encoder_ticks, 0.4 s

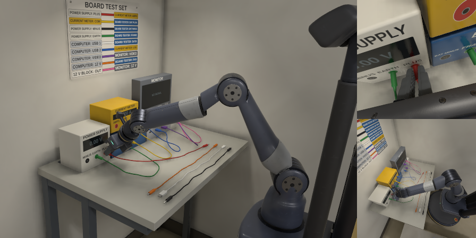R joints -24 43 67 -30 33 44, 701 215 52, 69 0 -73, -1 -100 0, 9. Torso joints 275. Base. Camera -86 1008 569, 49 -81 -32, -85 -53 6
1778,2536,2808,1703,2426,2552,9,275,0,0,2048

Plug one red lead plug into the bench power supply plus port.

1777,2535,2809,1702,2428,2552,19,275,0,0,2048
